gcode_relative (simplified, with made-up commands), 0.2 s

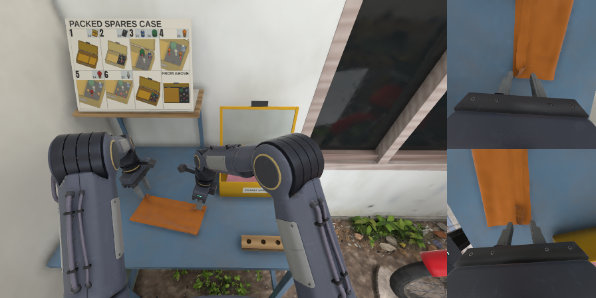R 467 87 61, -6 16 -98, 97 -22 -9, 36. L 521 324 57, -13 -13 -98, -97 21 10, 37. Base. Head 0 41. Camera 58 1 696, 75 0 -66, 0 -100 0

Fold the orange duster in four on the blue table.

T1 G91 G1 X-0.2 Y1.0 Z-1.8 A-1.1 B-0.4 C0.0 S36.0
T2 G91 G1 X-0.1 Y-1.5 Z-1.0 A1.0 B-0.9 C-2.0 S37.0
